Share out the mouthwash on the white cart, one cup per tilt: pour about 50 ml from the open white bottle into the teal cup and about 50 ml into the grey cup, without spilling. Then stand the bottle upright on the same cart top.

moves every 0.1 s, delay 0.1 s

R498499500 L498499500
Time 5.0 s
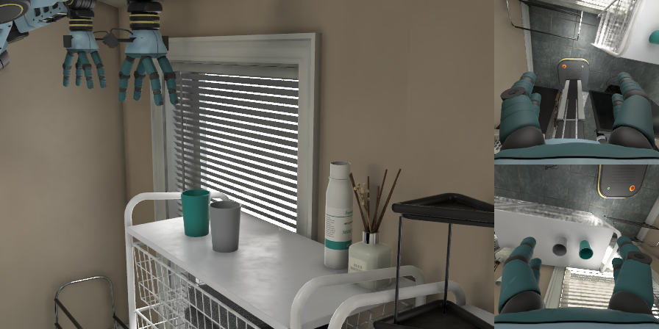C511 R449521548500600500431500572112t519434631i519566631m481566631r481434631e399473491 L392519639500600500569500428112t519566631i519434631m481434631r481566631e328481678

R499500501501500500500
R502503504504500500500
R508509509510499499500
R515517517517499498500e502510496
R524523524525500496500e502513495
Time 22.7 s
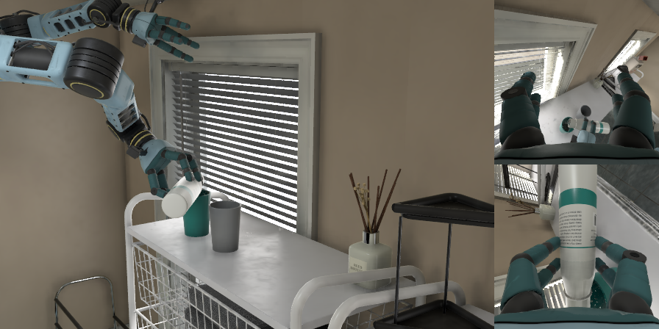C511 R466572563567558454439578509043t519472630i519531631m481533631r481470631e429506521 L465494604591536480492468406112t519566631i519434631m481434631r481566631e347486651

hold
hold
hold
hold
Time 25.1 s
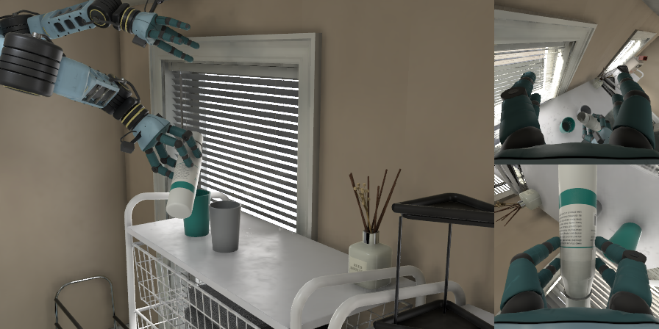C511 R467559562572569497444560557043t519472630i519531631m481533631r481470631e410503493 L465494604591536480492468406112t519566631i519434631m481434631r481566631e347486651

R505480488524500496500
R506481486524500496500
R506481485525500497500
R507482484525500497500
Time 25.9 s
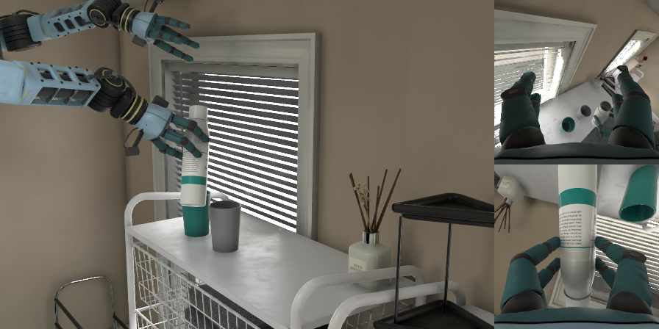C511 R472548553577556531448526581043t519472630i519531631m481533631r481470631e382506478 L464494604591536480492468406112t519566631i519434631m481434631r481566631e347486651

R518507470494500500500
R516513474485500501500
R514517478479500502500
R512518481476500503500
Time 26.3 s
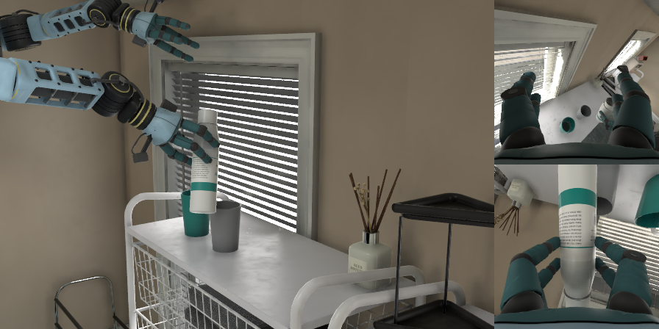C511 R478550544576558529447530579043t519472630i519531631m481532631r481470631e380503478 L465494604591536480492468406112t519566631i519434631m481434631r481566631e347486651

R510519484475500503500e526494507
R508519486475500503500e527497509
R507519489475501503500e529499510
R505520491475501503500
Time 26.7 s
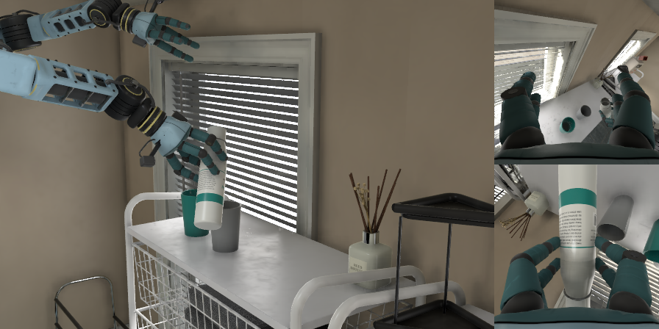C511 R482557539574566512446548569043t519472630i519531631m481532631r481470631e387501480 L465494604591536480492468406112t519566631i519434631m481434631r481566631e347486651

R504520493475501503500
R503520496475500503500
R501520498475500503500
R500519499475500503500
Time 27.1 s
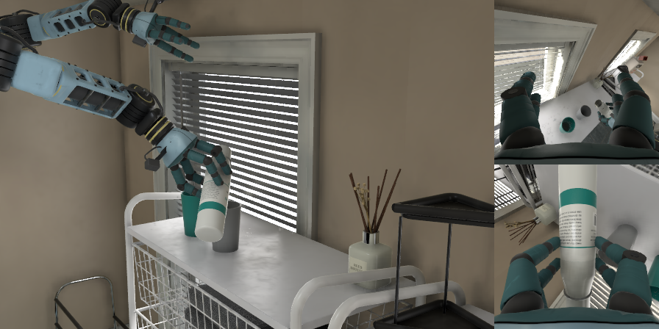C511 R484564536572569493444563554043t519472630i519531631m481532631r481470631e396500484 L465494604591536480492468406112t519566631i519434631m481434631r481566631e347486651

R499518500476500502500
R498517500478500502500
R498515501481500502500
R498512501484500502500
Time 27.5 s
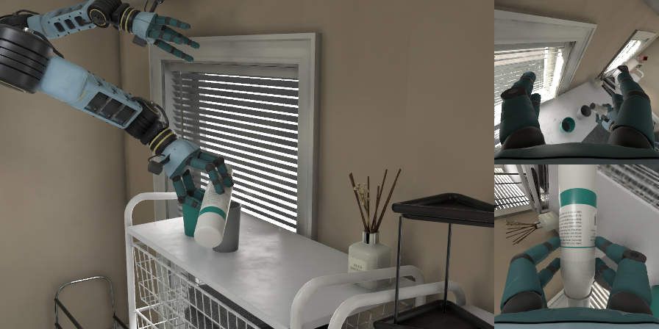C511 R484570535570567476442573536043t519472630i519531631m481532631r481470631e406501490 L465494604591536480492468406112t519566631i519434631m481434631r481566631e347486651

R498508501488500501500
R498505500492500501500
R498503500
hold
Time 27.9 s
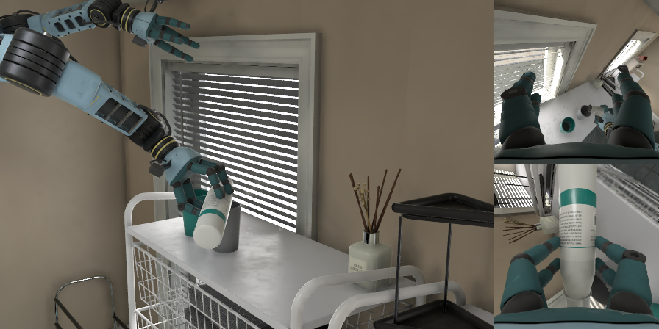C511 R484573536569565468441576526043t519472630i519531631m481532631r481470631e412502494 L465494604591536480492468406112t519566631i519434631m481434631r481566631e347486651

hold
R498499500499500500500
hold
hold
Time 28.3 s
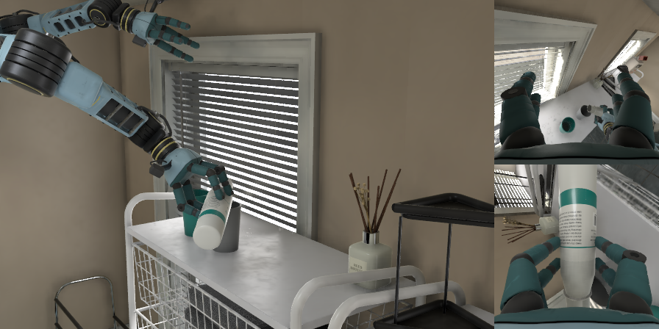C511 R484574536569565467440576526043t519472630i519531631m481532631r481470631e412502495 L465494604591536480492468406112t519566631i519434631m481434631r481566631e347486651

hold
hold
hold
R499498500
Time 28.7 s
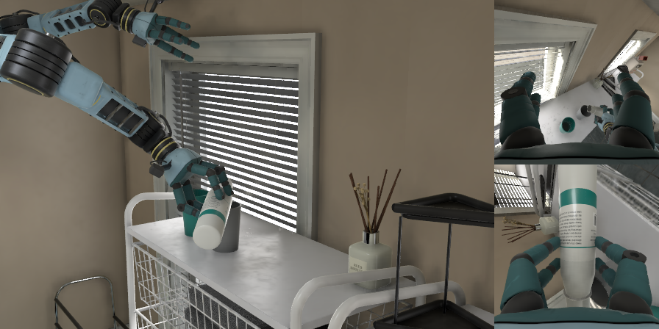C511 R484574536569565467440576526043t519472630i519531631m481532631r481470631e412502495 L465494604591536480492468406112t519566631i519434631m481434631r481566631e347486651

hold
hold
hold
hold
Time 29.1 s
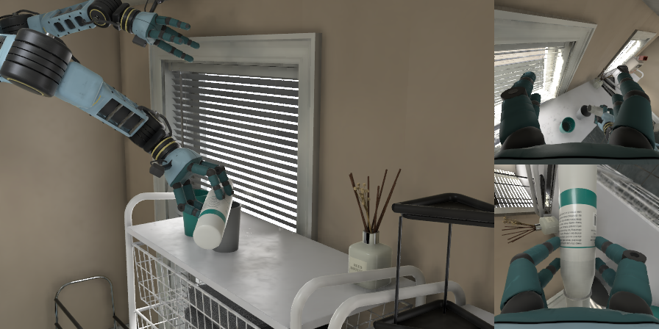C511 R484574536569565467440576526043t519472630i519531631m481532631r481470631e412502495 L465494604591536480492468406112t519566631i519434631m481434631r481566631e347486651

hold
hold
hold
hold
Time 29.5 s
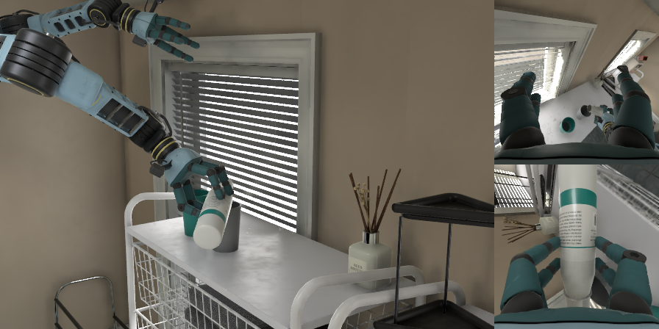C511 R484574536569565467440576526043t519472630i519531631m481532631r481470631e412502495 L465494604591536480492468406112t519566631i519434631m481434631r481566631e347486651

hold
hold
hold
hold
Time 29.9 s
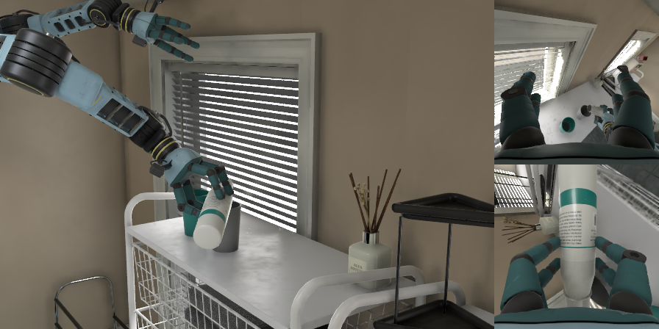C511 R484574536569565467440576526043t519472630i519531631m481532631r481470631e412502495 L465494604591536480492468406112t519566631i519434631m481434631r481566631e347486651

hold
hold
hold
hold
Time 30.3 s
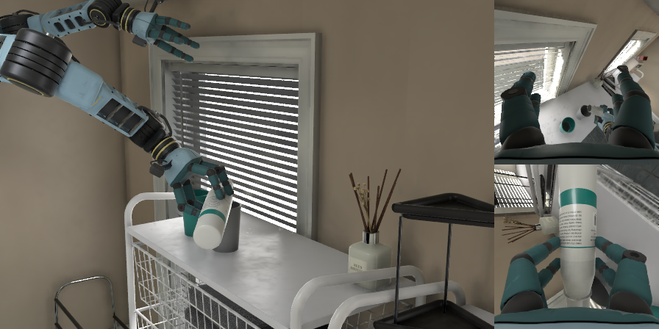C511 R484574536569565467440576526043t519472630i519531631m481532631r481470631e412502495 L465494604591536480492468406112t519566631i519434631m481434631r481566631e347486651

hold
hold
hold
hold
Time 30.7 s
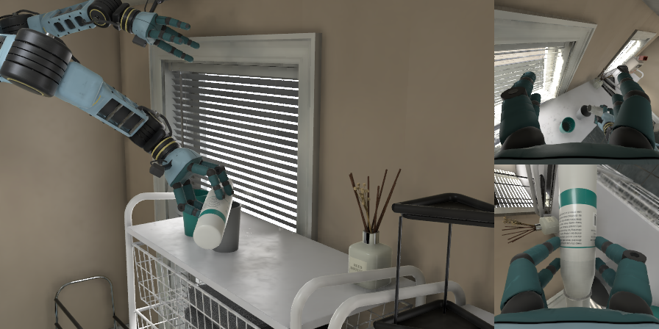C511 R484574536569565467440576526043t519472630i519531631m481532631r481470631e412502495 L465494604591536480492468406112t519566631i519434631m481434631r481566631e347486651

hold
hold
hold
hold
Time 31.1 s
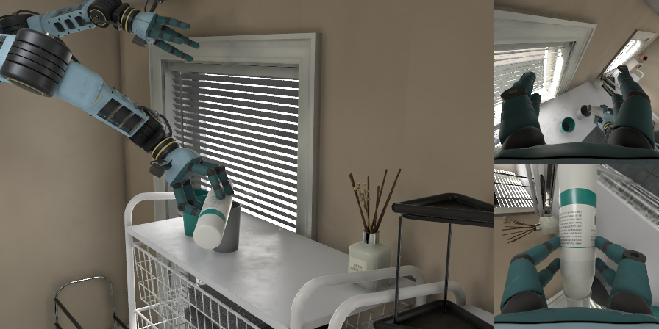C511 R484574536569565467440576526043t519472630i519531631m481532631r481470631e412502495 L465494604591536480492468406112t519566631i519434631m481434631r481566631e347486651

hold
hold
hold
hold
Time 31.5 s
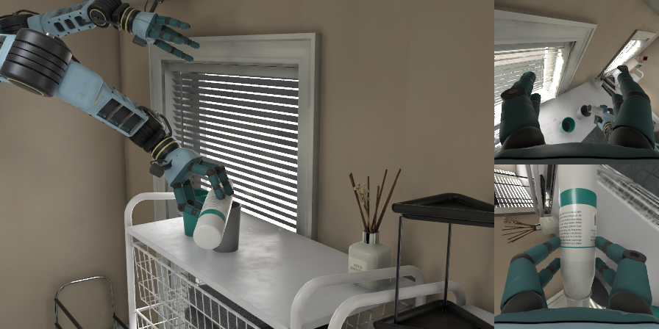C511 R484574536569565467440576526043t519472630i519531631m481532631r481470631e412502495 L465494604591536480492468406112t519566631i519434631m481434631r481566631e347486651

hold
hold
hold
hold
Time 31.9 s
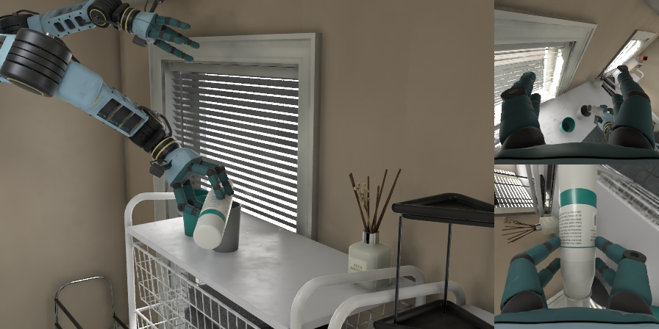C511 R484574536569565467440576526043t519472630i519531631m481532631r481470631e412502495 L465494604591536480492468406112t519566631i519434631m481434631r481566631e347486651

hold
hold
hold
hold
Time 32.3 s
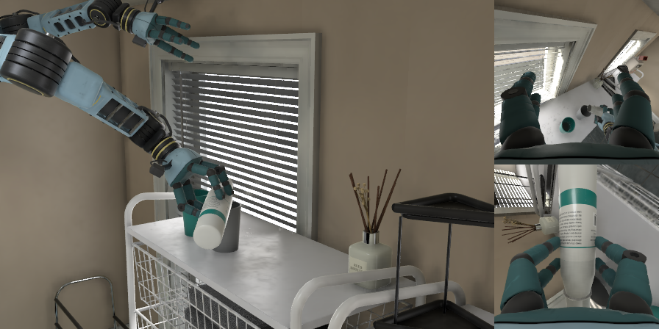C511 R484574536569565467440576526043t519472630i519531631m481532631r481470631e412502495 L465494604591536480492468406112t519566631i519434631m481434631r481566631e347486651

hold
hold
hold
hold
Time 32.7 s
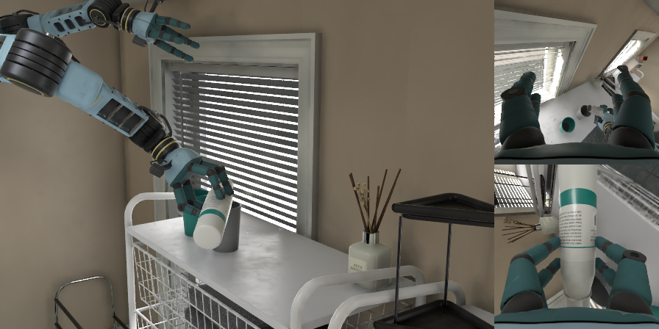C511 R484574536569565467440576526043t519472630i519531631m481532631r481470631e412502495 L465494604591536480492468406112t519566631i519434631m481434631r481566631e347486651

hold
hold
hold
hold
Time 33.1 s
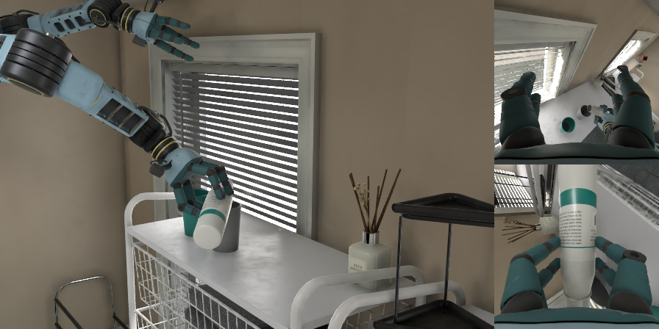C511 R484574536569565467440576526043t519472630i519531631m481532631r481470631e412502495 L465494604591536480492468406112t519566631i519434631m481434631r481566631e347486651

hold
hold
hold
hold
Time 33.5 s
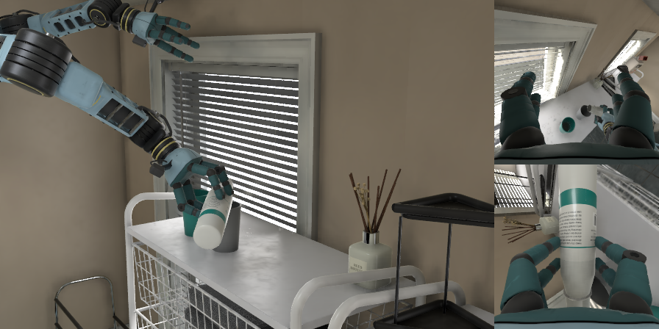C511 R484574536569565467440576526043t519472630i519531631m481532631r481470631e412502495 L465494604591536480492468406112t519566631i519434631m481434631r481566631e347486651

hold
hold
hold
hold
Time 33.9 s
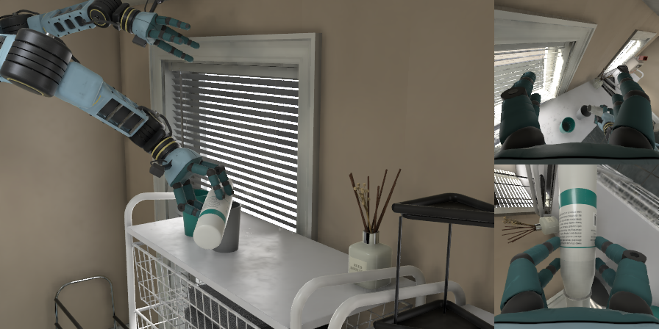C511 R484574536569565467440576526043t519472630i519531631m481532631r481470631e412502495 L465494604591536480492468406112t519566631i519434631m481434631r481566631e347486651

hold
hold
hold
hold
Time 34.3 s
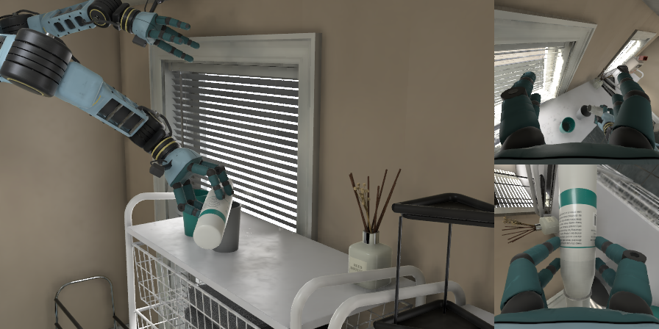C511 R484574536569565467440576526043t519472630i519531631m481532631r481470631e412502495 L465494604591536480492468406112t519566631i519434631m481434631r481566631e347486651

hold
hold
hold
hold
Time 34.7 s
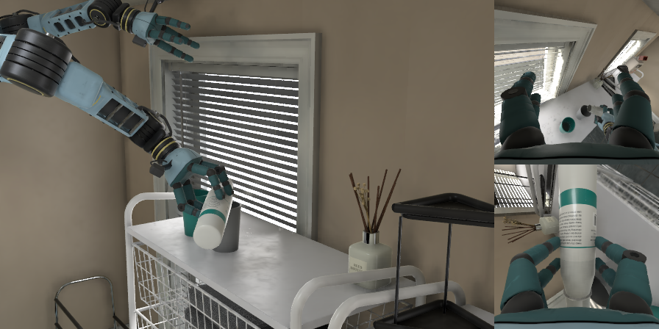C511 R484574536569565467440576526043t519472630i519531631m481532631r481470631e412502495 L465494604591536480492468406112t519566631i519434631m481434631r481566631e347486651

hold
hold
hold
hold
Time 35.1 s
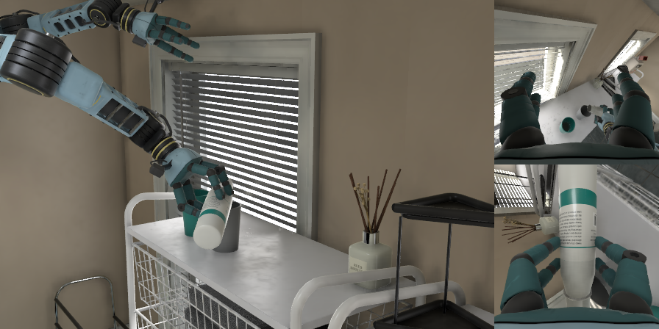C511 R484574536569565467440576526043t519472630i519531631m481532631r481470631e412502495 L465494604591536480492468406112t519566631i519434631m481434631r481566631e347486651

hold
hold
hold
hold
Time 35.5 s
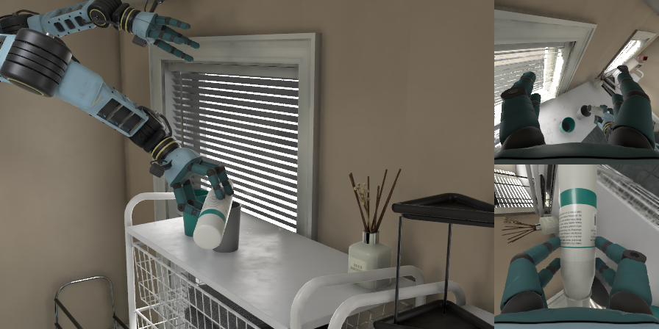C511 R484574536569565467440576526043t519472630i519531631m481532631r481470631e412502495 L465494604591536480492468406112t519566631i519434631m481434631r481566631e347486651

hold
hold
hold
hold
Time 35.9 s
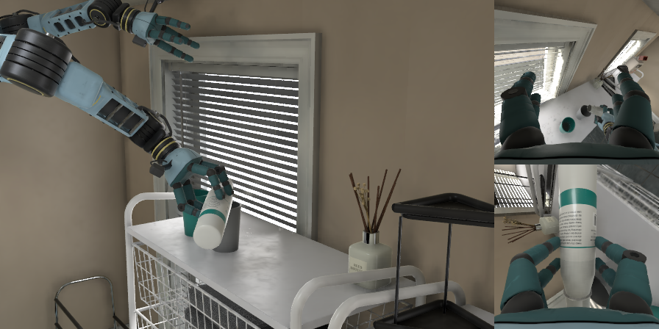C511 R484574536569565467440576526043t519472630i519531631m481532631r481470631e412502495 L465494604591536480492468406112t519566631i519434631m481434631r481566631e347486651

hold
hold
hold
hold
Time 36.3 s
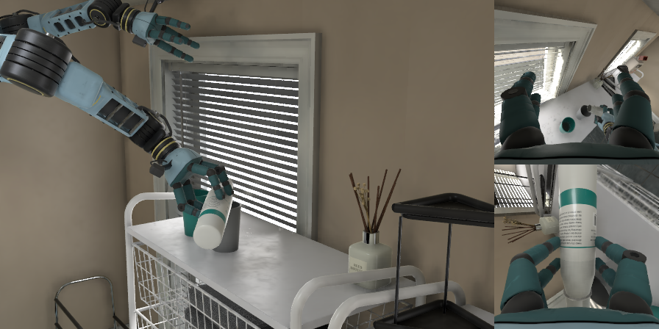C511 R484574536569565467440576526043t519472630i519531631m481532631r481470631e412502495 L465494604591536480492468406112t519566631i519434631m481434631r481566631e347486651

hold
hold
hold
hold
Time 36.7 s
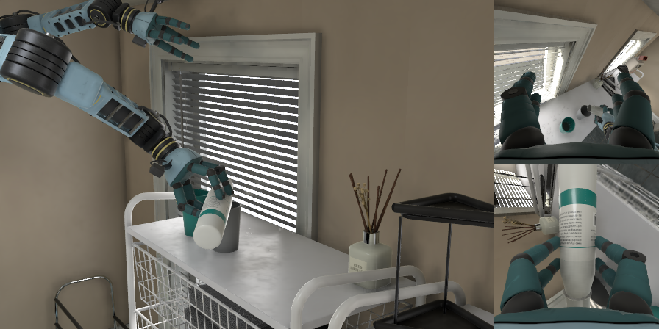C511 R484574536569565467440576526043t519472630i519531631m481532631r481470631e412502495 L465494604591536480492468406112t519566631i519434631m481434631r481566631e347486651

hold
hold
hold
hold
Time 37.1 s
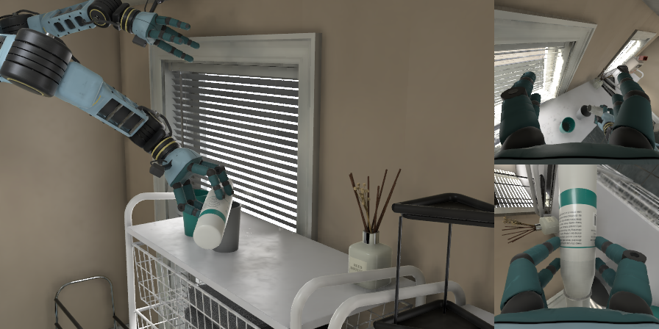C511 R484574536569565467440576526043t519472630i519531631m481532631r481470631e412502495 L465494604591536480492468406112t519566631i519434631m481434631r481566631e347486651

hold
hold
hold
hold
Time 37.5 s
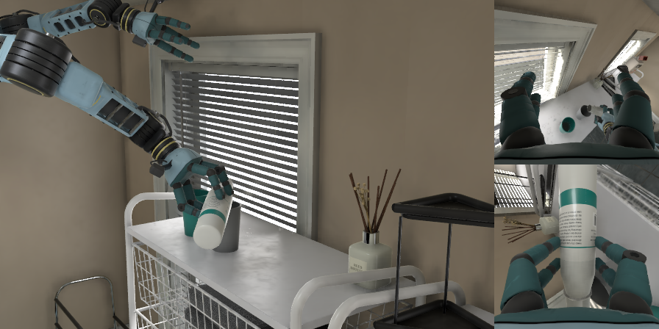C511 R484574536569565467440576526043t519472630i519531631m481532631r481470631e412502495 L465494604591536480492468406112t519566631i519434631m481434631r481566631e347486651

hold
hold
hold
hold
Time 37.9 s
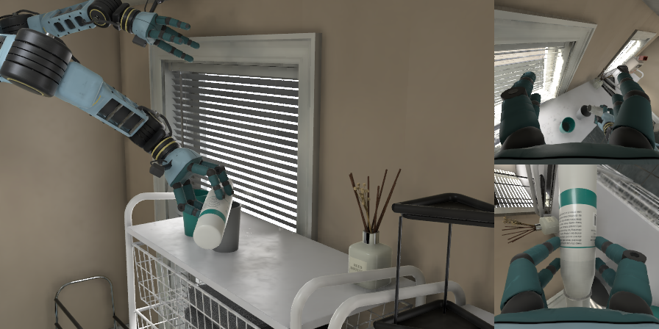C511 R484574536569565467440576526043t519472630i519531631m481532631r481470631e412502495 L465494604591536480492468406112t519566631i519434631m481434631r481566631e347486651

hold
hold
hold
hold
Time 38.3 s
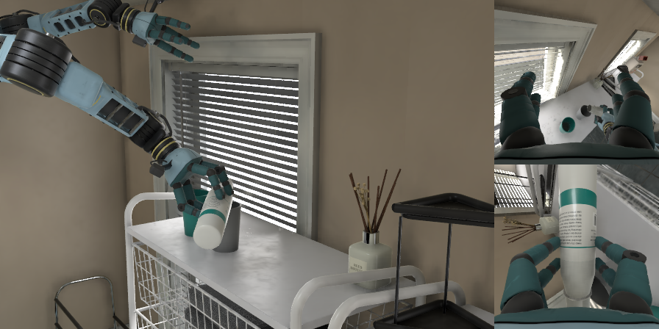C511 R484574536569565467440576526043t519472630i519531631m481532631r481470631e412502495 L465494604591536480492468406112t519566631i519434631m481434631r481566631e347486651

hold
hold
hold
hold
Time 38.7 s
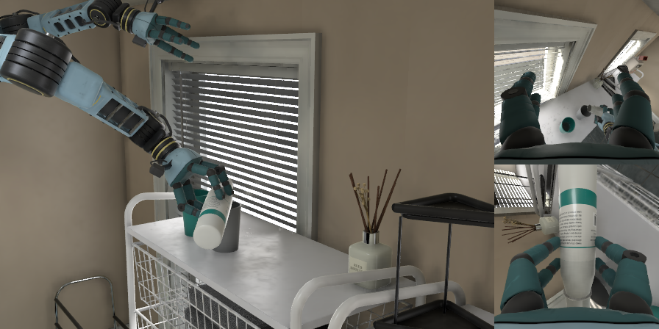C511 R484574536569565467440576526043t519472630i519531631m481532631r481470631e412502495 L465494604591536480492468406112t519566631i519434631m481434631r481566631e347486651

hold
hold
hold
hold
